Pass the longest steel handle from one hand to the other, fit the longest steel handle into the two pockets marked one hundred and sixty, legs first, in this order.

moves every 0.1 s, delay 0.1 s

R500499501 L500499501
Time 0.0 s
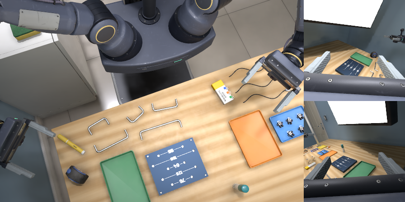C574 R425676265590507458457513410110e399621343 L575669306433507426426486566110e591604392

R503501502500499501500 L499500501499501499500
R508503504500497502493 L496502501498502498495
R516508507499495504500 L492504501495503495500
R525513511498492506494 L488506502493504492490
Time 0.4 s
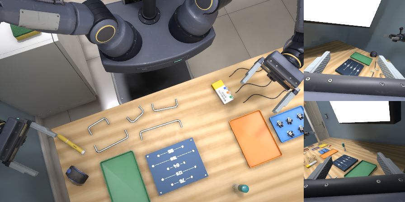C574 R428677266591509461460512409103e400621342 L574670305432507427427489568110e591604392

R533517514499489508500 L485509502491506490500
R539520516499487510493 L482511502489508488494
R542523518498486512500 L480512502488508487500
R541523519498486512493 L480511502488508487496
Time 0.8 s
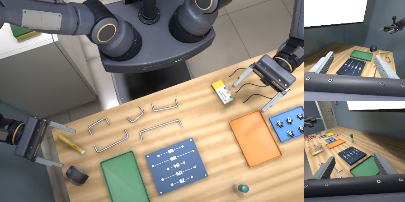C574 R442685272595520476474506404090e402620340 L567674306426508433434510574094e593606389

R540522518499486511500 L480511502489508488500
R541523518499485511494 L480512502488508487495
R540523517498486511500 L480512502488508487500
R539524517498486511495 L480511502488508487495
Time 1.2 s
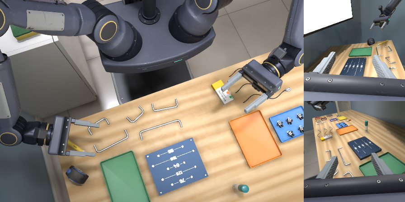C574 R459695279594535495494501400077e406618337 L558679306421512440447535577085e594607385

R537525517498487511500 L480512502489508487500
R535526516499488510497 L481512502489508487495
R533527515499488510500 L481512502489508488500
R531528513499489509497 L481512502489508488496
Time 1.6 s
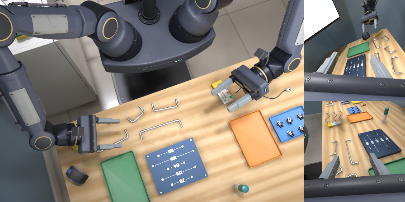C574 R475706286587549511513499401069e410619330 L550684306417518447465556575075e595608381

R528527512499490508500e508511479 L482511502489508488500
R525524511499491507500 L484510502490507489500
R518518509499493506500 L488508501492505491500
R512512507499495504500 L492505501495504494500
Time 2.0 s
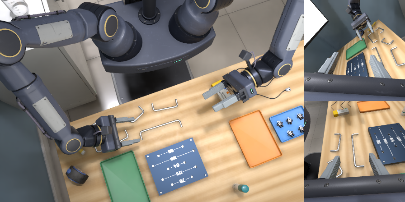C574 R487718290578558523528500404066e414623322 L543689307415524453483572568071e595609378

R507506504 L495502501497502497500
hold
L499500501500500500500
L500499501
hold
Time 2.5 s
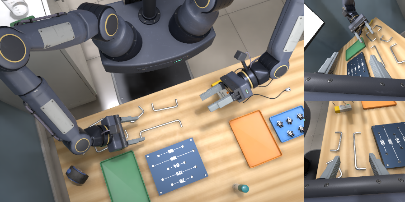C574 R489720292576560525531500405066e416625319 L541690307415526455488575565071e594610376

hold
hold
R500499501 L500499502
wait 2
R500499501
hold
R501500502500500501495
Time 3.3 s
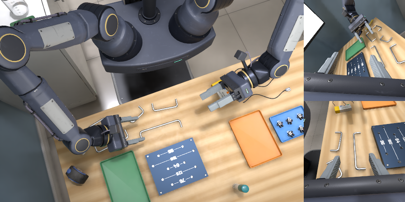C574 R489720292576560524531500405066e416624319 L541690307415526454488575566071e594609377

R504502502
R508506503499500500484
R514512505
R519517507500500500471
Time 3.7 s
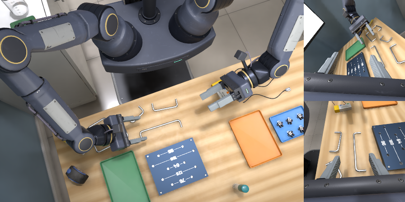C574 R491722292576561524531500405062e417625318 L541690307415526454488575566071e594609377

R523520509
R525521509500500500488
R522519508
R518517506
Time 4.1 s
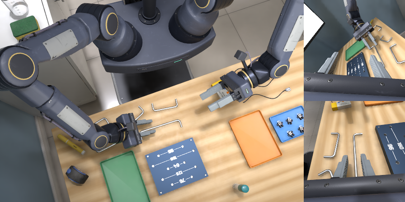C574 R501731296576560525531500405029e419631311 L541690307415526454488575566071e594609377

R512514505499500501500
R507511503
R504507502
R502505501500500500500
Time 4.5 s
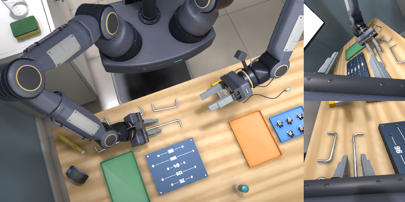C574 R506736297575561524531500405029e421637306 L541690307415526454488575566071e594609377

hold
hold
R500499501500500500471
hold
hold
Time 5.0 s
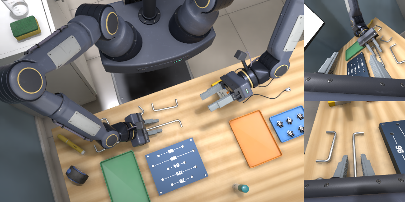C574 R506737297575561525531500405029e422638305 L541690307415526454488575566071e594609377

hold
hold
hold
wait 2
R500495501 L499500500500500500497
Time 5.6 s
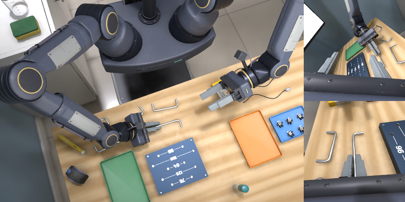C574 R506737297575561525531500405007e422638305 L541690307415526454488575566071e594609377

R500490501 L498501500499500499495
R500482500501501500500 L496502499499501499500
R501476500503502500500 L494502498499501498500
R502473499507504501500 L492504497498501498497
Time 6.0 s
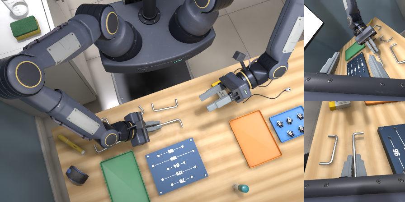C574 R506732297575561524530501405007e422635307 L540691306415527455489575565066e594610376

R504472499511506501500 L489505497497502498491
R506472498514508501500 L487507495497502497500
R506474498515509501500 L486507494497502496495
R506475497516509502500 L485508494497502496500
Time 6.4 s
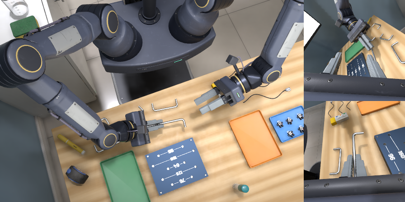C574 R508721296577558527520518404007e425626312 L535694304415528456494578562052e594611372

R506474497517509502500 L485508495497502497496
R507474497517509502500 L487507495497502497500
R506475497516510501500 L489506496497502497497
R506477498514509501500 L491505497498501498500
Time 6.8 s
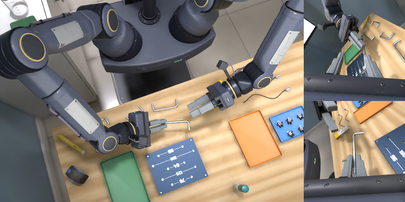C574 R511710295579554530506542409007e428621315 L529697301415531458500581559045e594613367

R505479498513507501500 L493504497499501498500
R504485499509505501500e500497503 L495502498
R502491499506504501500 L497501499499500499500
R501495500503502500500
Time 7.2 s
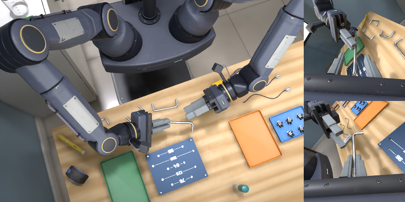C574 R513703294581550531497556417007e430618318 L526699300415532458502582558045e594614364

hold
hold
hold
L497501499500500500495
L494502497500500500485
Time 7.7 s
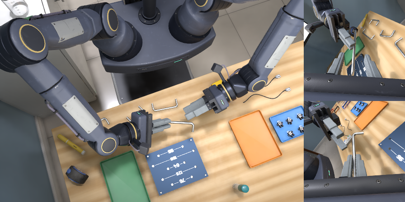C574 R513702294581549531496557418007e429618318 L526699300415532458503582557045e594615364

L489505493
L486507491500501500488
L486507490
L489506491
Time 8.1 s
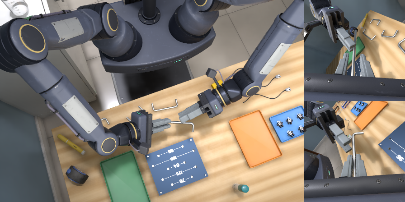C574 R513702294581549531496557418007e429618318 L521701296415532459503582558025e593617359

L493504494
L496503497
hold
hold
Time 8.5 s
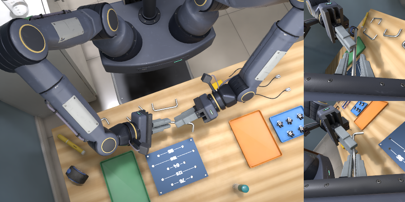C574 R513702294581549531496557418007e429618318 L519703293415532459503582557025e592620355

L500499501500500500475
hold
hold
hold
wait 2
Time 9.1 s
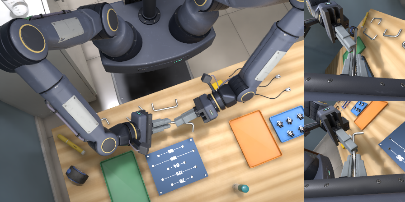C574 R513702294581549531496557418007e429618318 L519703293415532459503582558007e592620355

hold
hold
R500500501500500500527
hold
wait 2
